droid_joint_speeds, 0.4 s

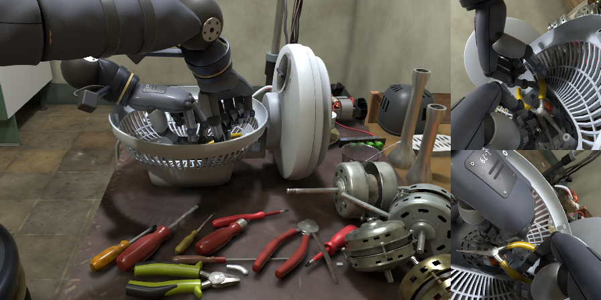R joints 82 7 -89 48 93 -57 -43, 685 3 79, 17 -21 -96, 24 96 -17, 7, tips 15 31 125, 16 62 126, 6 44 74, -10 40 66, -21 39 59. L joints 91 18 -123 97 -161 68 -67, 627 51 50, 39 5 -92, -92 1 -39, 0, tips 14 -40 123, 23 -48 125, 6 -57 125, -10 -41 60, -22 -40 54. Torso joints 350. Camera 666 -646 396, 3 89 -45, 100 -2 2

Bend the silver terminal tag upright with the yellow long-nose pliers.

[0.02, -0.12, -0.05, -0.16, -0.05, -0.08, -0.01, 0.93, 0.000, 0.000, 0.000, 0.000, 0.000, 0.000, 0.000, 0.000, 0.000, 0.000, 0.000, 0.000, 0.000, 0.000, 0.000, 0.00, 0.00, 0.00, 0.00, 0.00, 0.00, 0.00, 1.00, 0.000, 0.000, 0.000, 0.000, 0.000, 0.000, 0.000, 0.000, 0.000, 0.000, 0.000, 0.000, 0.000, 0.000, 0.000, 0.000]
